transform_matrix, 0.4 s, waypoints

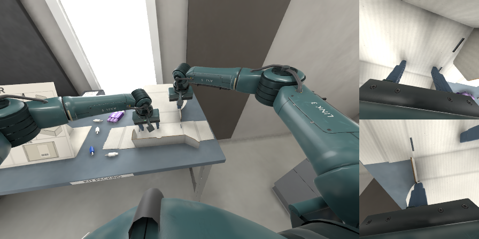R 630 -117 80, 32 0 -95, 0 100 0, 0. L 563 47 17, 28 -1 -96, 2 100 0, 66. Base. Camera 109 -16 448, 74 -15 -66, -19 -98 0
right matrix: -0.947 0.004 0.322 0.630 0.004 1.000 0.000 -0.117 -0.322 0.001 -0.947 0.080; gripper: 0.000
left matrix: -0.959 0.018 0.282 0.563 0.017 1.000 -0.007 0.047 -0.282 -0.002 -0.959 0.017; gripper: 0.066
base: 0.000 0.000 0.000

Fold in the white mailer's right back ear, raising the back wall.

right matrix: -0.937 0.004 0.350 0.590 0.006 1.000 0.004 -0.116 -0.350 0.006 -0.937 0.073; gripper: 0.001
left matrix: -0.960 0.007 0.280 0.563 0.007 1.000 -0.001 0.048 -0.280 0.000 -0.960 0.003
